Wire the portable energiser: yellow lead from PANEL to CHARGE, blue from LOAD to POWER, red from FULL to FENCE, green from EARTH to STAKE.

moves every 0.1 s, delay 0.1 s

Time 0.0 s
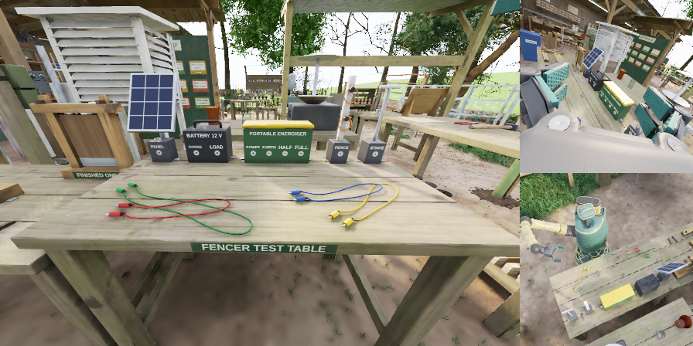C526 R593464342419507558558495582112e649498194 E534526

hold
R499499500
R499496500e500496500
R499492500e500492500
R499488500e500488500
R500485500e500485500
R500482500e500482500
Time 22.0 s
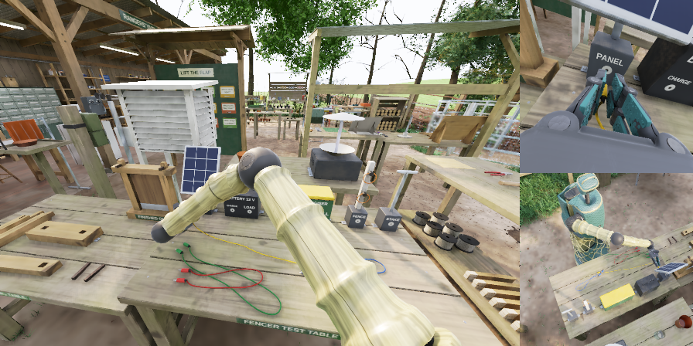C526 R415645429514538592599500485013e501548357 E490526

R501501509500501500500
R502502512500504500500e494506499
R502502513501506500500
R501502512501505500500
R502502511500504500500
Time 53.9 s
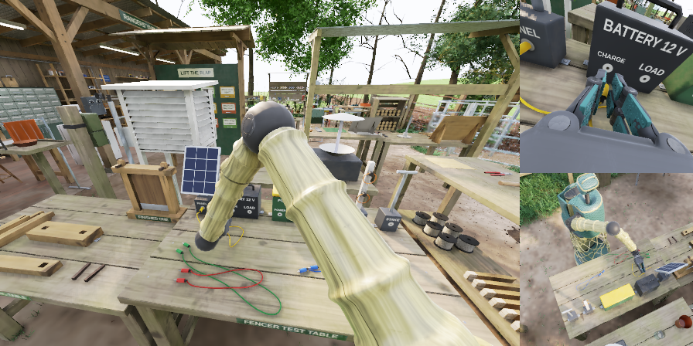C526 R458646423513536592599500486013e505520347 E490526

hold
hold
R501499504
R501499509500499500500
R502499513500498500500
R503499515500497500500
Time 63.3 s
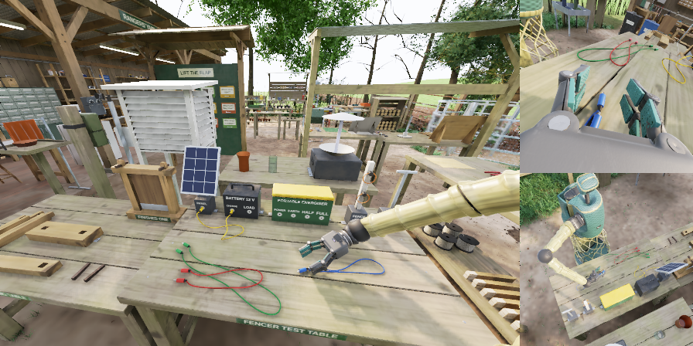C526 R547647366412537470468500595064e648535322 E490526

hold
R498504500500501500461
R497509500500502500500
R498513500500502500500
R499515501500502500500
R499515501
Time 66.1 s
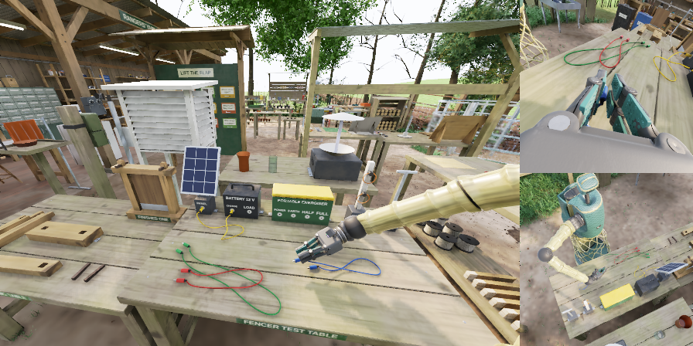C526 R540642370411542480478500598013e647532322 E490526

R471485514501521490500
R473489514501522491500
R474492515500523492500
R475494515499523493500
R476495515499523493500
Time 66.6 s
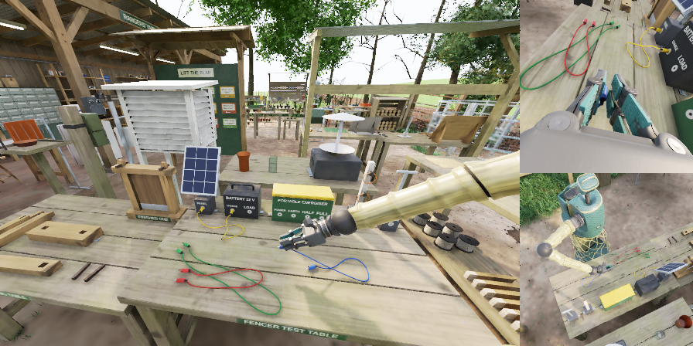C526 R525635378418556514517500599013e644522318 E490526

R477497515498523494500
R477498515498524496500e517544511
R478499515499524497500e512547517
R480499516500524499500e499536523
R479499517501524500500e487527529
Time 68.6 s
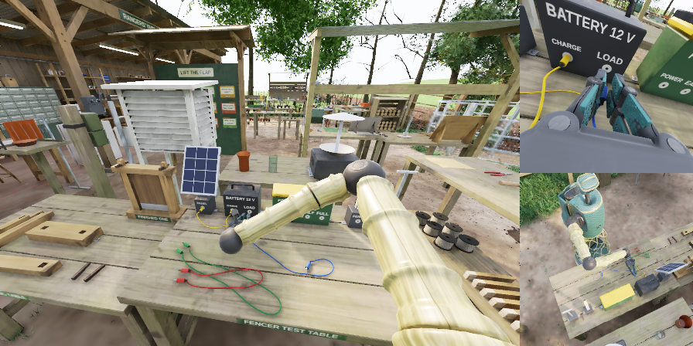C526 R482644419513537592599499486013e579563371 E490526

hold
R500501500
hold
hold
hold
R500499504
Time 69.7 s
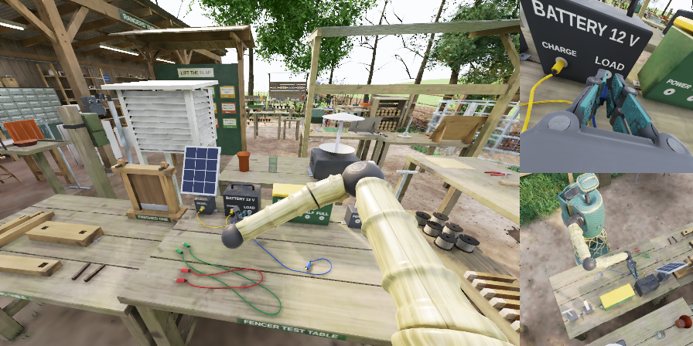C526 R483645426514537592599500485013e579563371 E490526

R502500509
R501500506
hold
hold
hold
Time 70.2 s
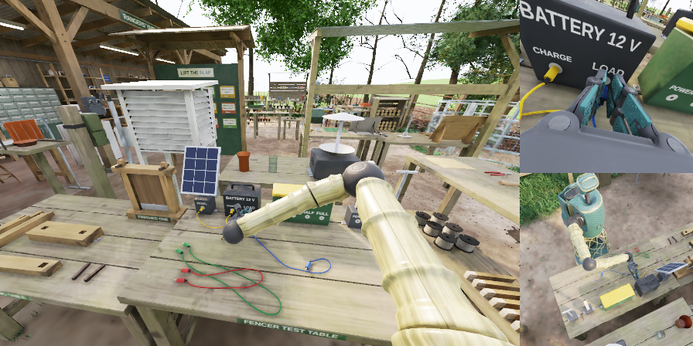C526 R483645430515537592599500484013e580564371 E490526

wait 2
R499499502
R500499504
R500499505
R501500506
R501500507
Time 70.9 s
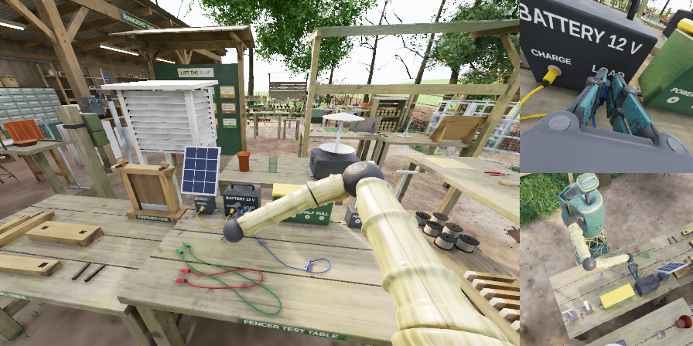C526 R483644431515537592599500484013e580564371 E490526

R501500506
R501500505
hold
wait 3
R501500506
R501500508
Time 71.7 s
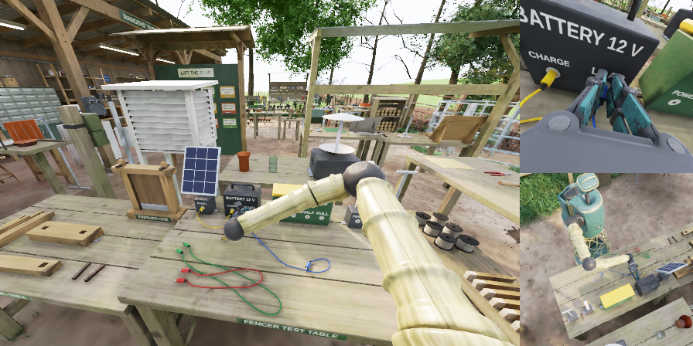C526 R483644433515537592599500484013e580564371 E490526

R502500510
R502500511
R502500509
hold
hold
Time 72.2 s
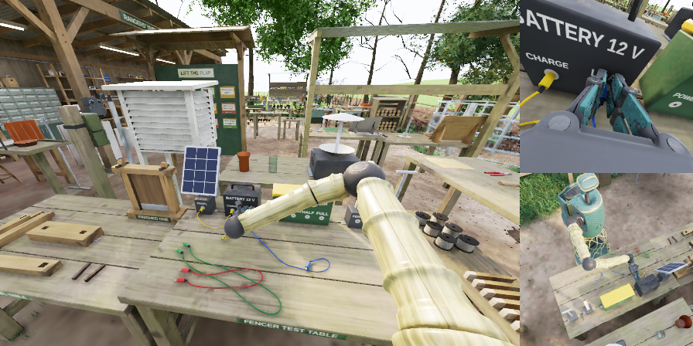C526 R484644435515538591599500484013e580564371 E490526

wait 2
R501500506
R500500503
R500500501
R500500499
R500500498
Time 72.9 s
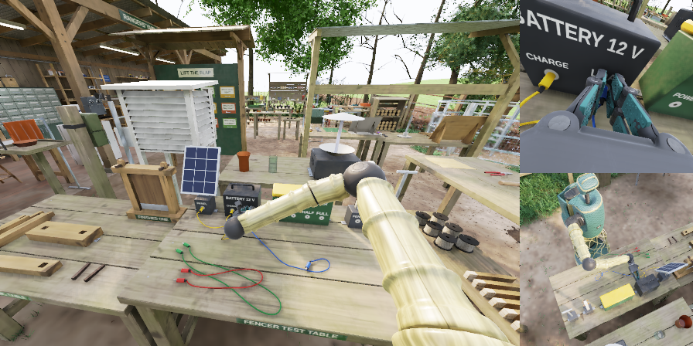C526 R484644434515537592599500484013e580564371 E490526

hold
hold
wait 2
R500500499499501500515
hold
hold
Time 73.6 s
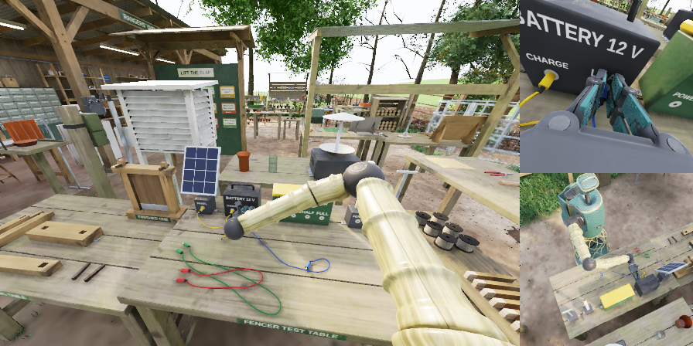C526 R484644434515537592599500484016e580564371 E490526

R499500499
R499496494
R500489483500499500500
R505482472499495500500
R512479464497487500500
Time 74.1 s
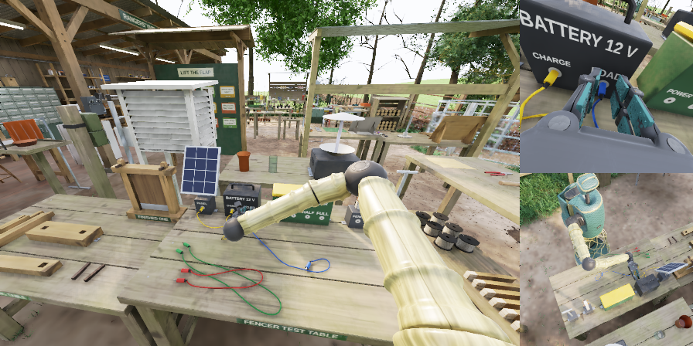C526 R484640427512538592599500487028e583561369 E490526

R518481464495481501500
R521486469493479500500
R520490475493478499500e562480470
R519492478494476499500
R519494480494476499500
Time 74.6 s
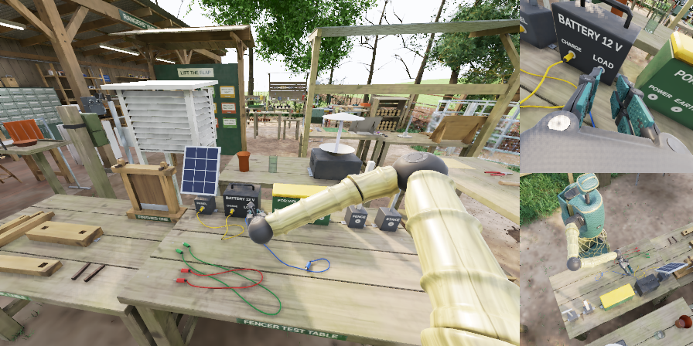C526 R494634413482546587598499520028e608552359 E490526

R520496481494476499500
R519496482494476498503
R517497483495476497500
R517497484495476497504
R518499484495476497500
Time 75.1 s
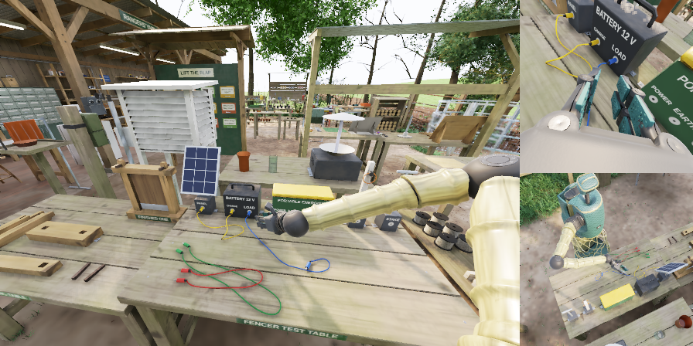C526 R505632402448556564578499563034e639545337 E490526

R518499485496476497504
R517499485496476497500
R517499486497477497505
R518500486497477496500
R519501487498476496505
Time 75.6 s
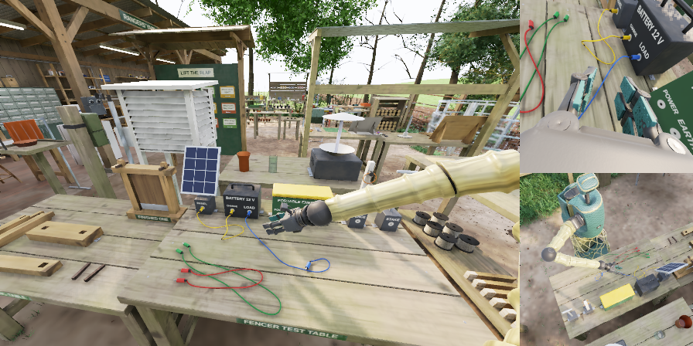C526 R514631395431561538548500588043e641529327 E490526

R519501487498476495500e470457496
R519502486498476495505e473468499
R520502486499476496500e476475501
R520503486499476496504e479483503
R520503486500476496500e483488504
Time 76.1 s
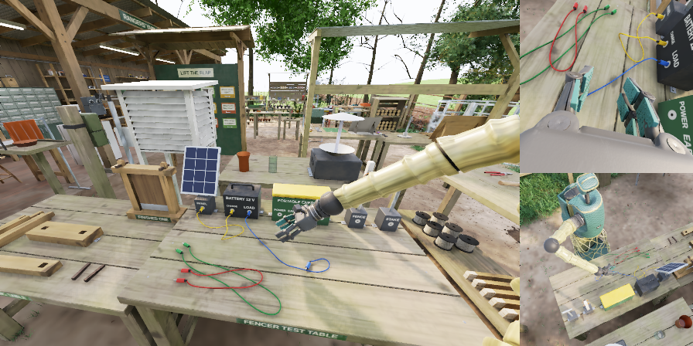C526 R524632388426567505506500600056e628510324 E490526

R520504486500476496504e485493506
R521505486500476497500
R521506486500476497500
R521506487501476497500
R522508486501476497503
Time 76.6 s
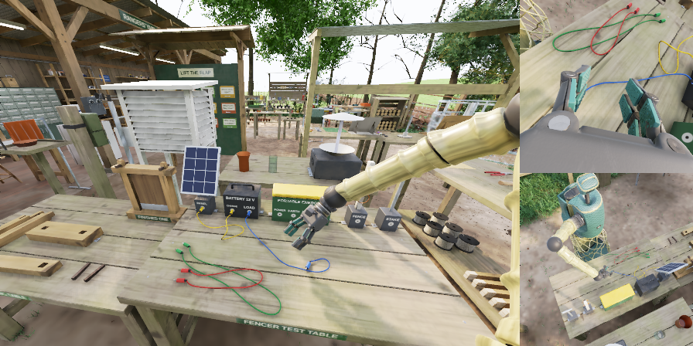C526 R536635380436572472460499592061e621507327 E490526

R523510485501476497500
R524513485501477498500
R525516486500478498500
R522519488500483499500
R514520493
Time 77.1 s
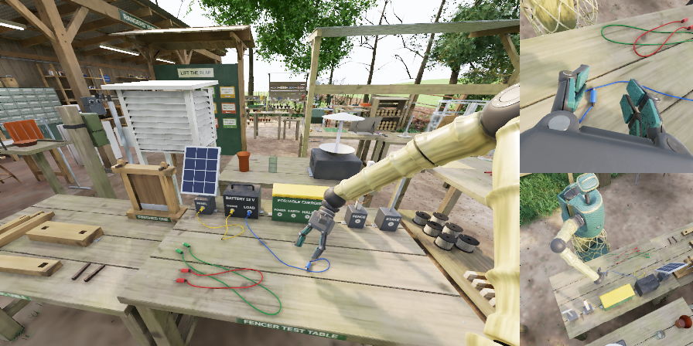C526 R548642373452574453430500571064e618509331 E490526

R507516495500497499500
R503507498
hold
hold
hold
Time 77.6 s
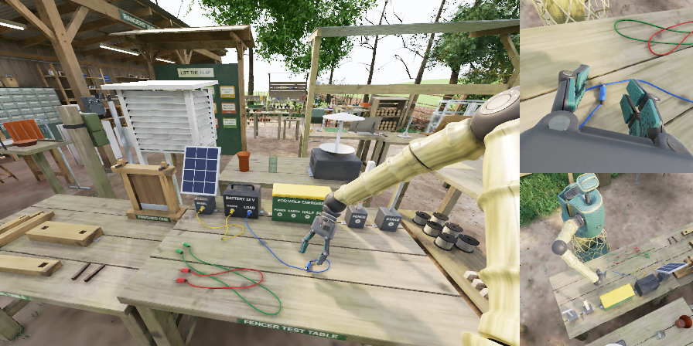C526 R551647371455574450426500568064e618512334 E490526

hold
R498504499500497500464e500505504
R496508498500493500500
R496512498500491500500
R497514499500492500500
R498514499
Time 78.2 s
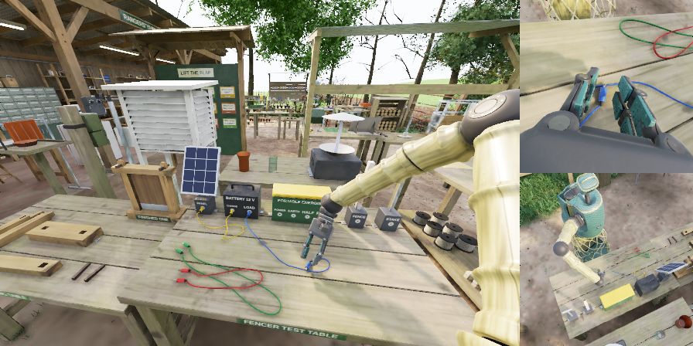C526 R550650371459574447421500561029e616515337 E490526

R498511499
R499508499501500500500
R499505500
hold
hold
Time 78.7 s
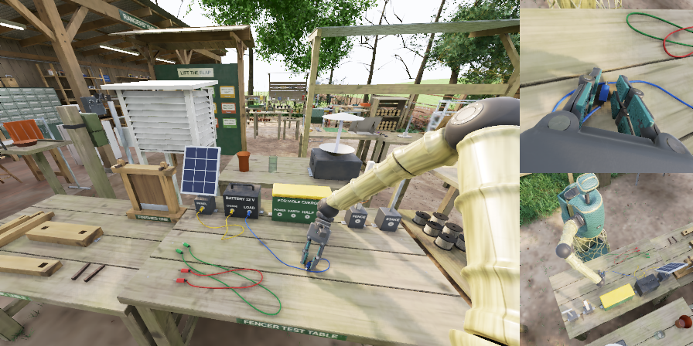C526 R549656371461574446419500558028e614518341 E490526

R500500499500500500472
hold
hold
hold
R499500500
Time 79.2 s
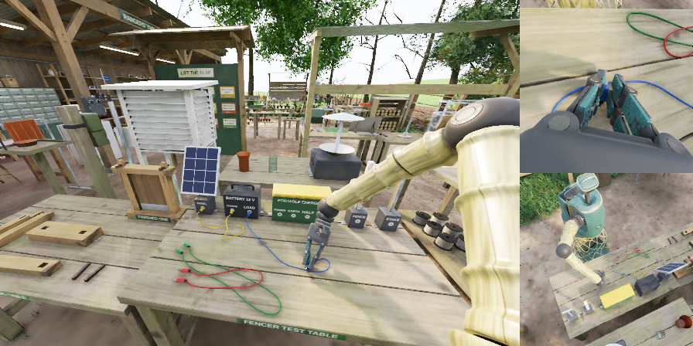C526 R549656370461574446419500558013e614518341 E490526

hold
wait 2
R499497501499505500500
R499495502499510501500
R499494502498516502500
R498496503498521502500
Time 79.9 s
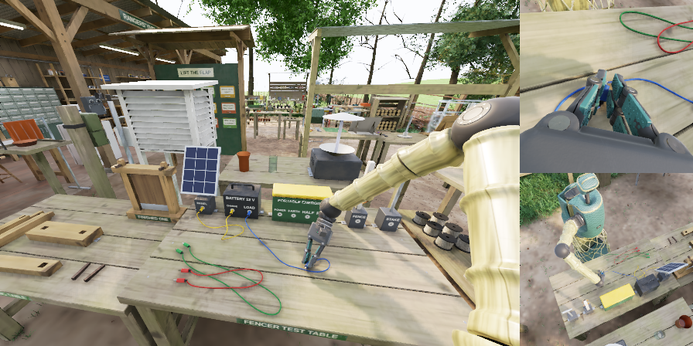C526 R549654371453573450427500569013e618518338 E490526

R498498503498524503500e530505481
R498498503498524503500
R499499503498524503500
R499500503499524503500
R498502503499522503500
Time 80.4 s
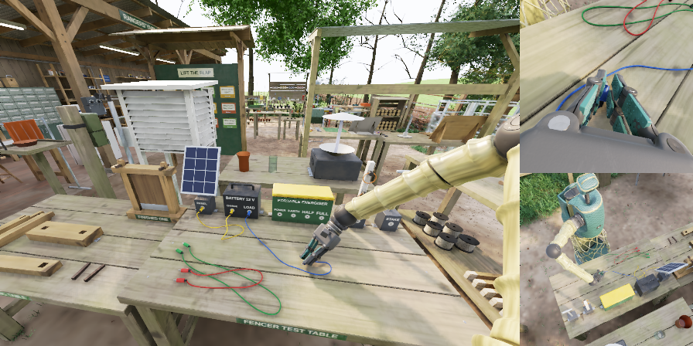C526 R548653373434569471460500592013e629519330 E490526

R499503502499520503500
R499504502500515502500
R500504501500510501517
hold
R499501500
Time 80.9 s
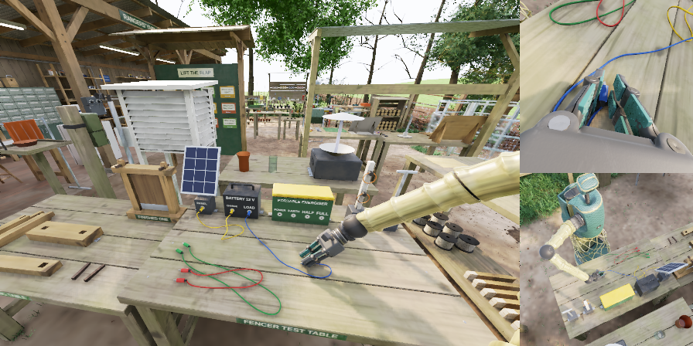C526 R548655374425566490487501599027e641524323 E490526

hold
R500500500500500501500
R501496500500499503500e510509495
R502492500499497507515e515514493
R505491500498494512500e519523494
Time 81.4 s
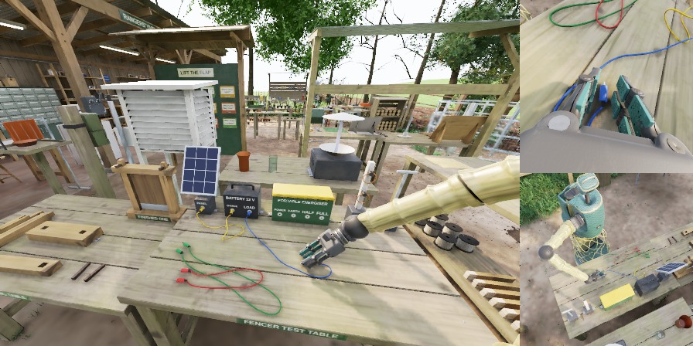C526 R548654374423563489486500599030e644526321 E490526

R507492501498492515500e521532496
R508495501497492515500
R506496501497493514500
R504497500498495511500
R503498500498497507500
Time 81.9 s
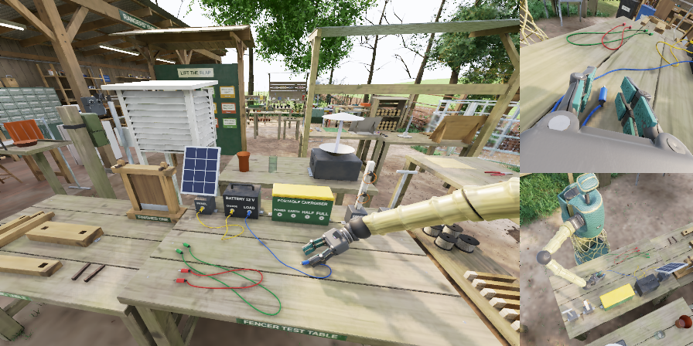C526 R552651375412542476474500596045e652540320 E490526

R501499500499498504500
hold
R499500500500500500500
hold
hold
hold
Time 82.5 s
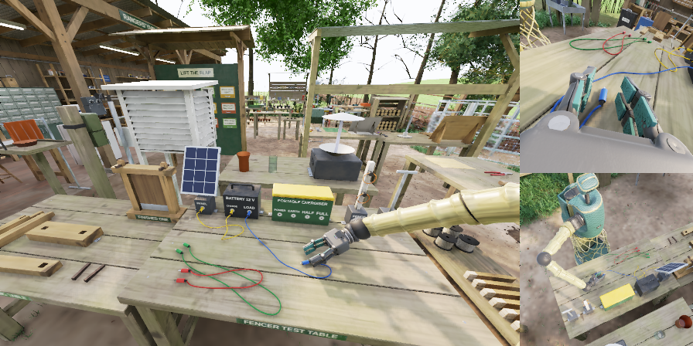C526 R552651375411537474472500596045e653544321 E490526

hold
R499499499
R498499499
hold
R499500500
hold
R499500500500500500480
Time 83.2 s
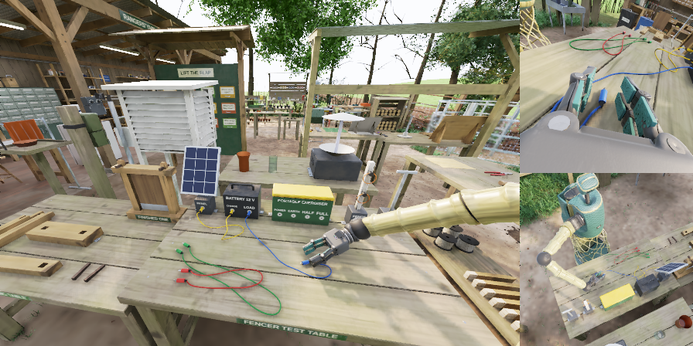C526 R552651375411537474472500596045e653544321 E490526

R498504500500501500500
R496508500500502500500
R496510500
R497511500
R498509501
